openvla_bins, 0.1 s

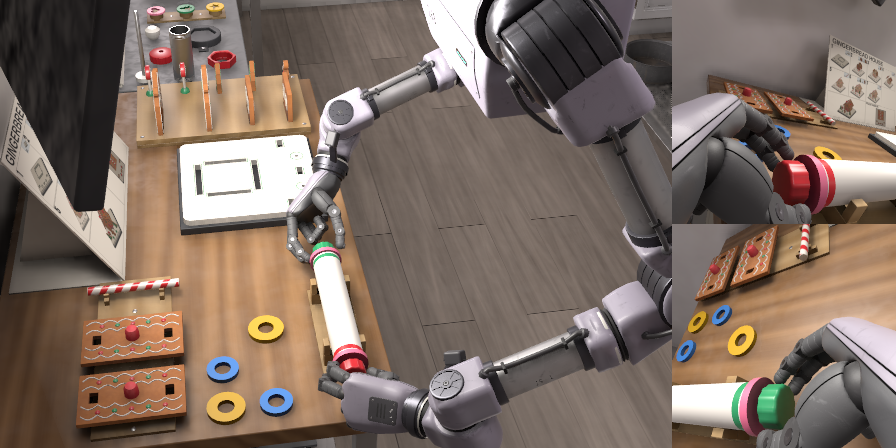R -21 42 1598, 35 86 -36, -90 42 13, 43, tips 15 18 124, 23 76 125, 5 75 126, -12 43 55, -28 40 51. L 27 216 1374, -23 -12 97, 97 7 24, 41, tips 15 -19 124, 23 -76 125, 5 -75 125, -12 -43 56, -28 -40 51. Base. Camera 1926, 0 -79 -61

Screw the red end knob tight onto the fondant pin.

129 128 128 124 115 146 115 128 128 128 128 128 128 128 128 128 128 127 130 128 128 128 127 128 128 131 141 110 111 128 128 128 128 128 128 128 127 128 128 129 130 128 128 130 128 128 128
